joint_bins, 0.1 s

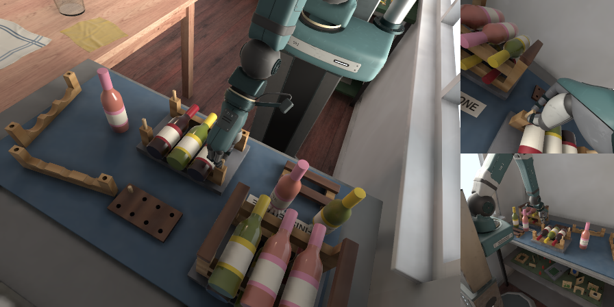R joints 6 32 130 -18 2, 523 -29 933, -2 2 -100, 99 -12 -2, 0, tips 15 37 124, 16 57 125, 7 45 64. Torso joints 718. Base. Camera 839 97 1427, -56 -19 -81, -49 86 13

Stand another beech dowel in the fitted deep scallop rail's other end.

128 128 128 128 128 10 128 126 128 128 129 128 128 128 128 128 128 128 128
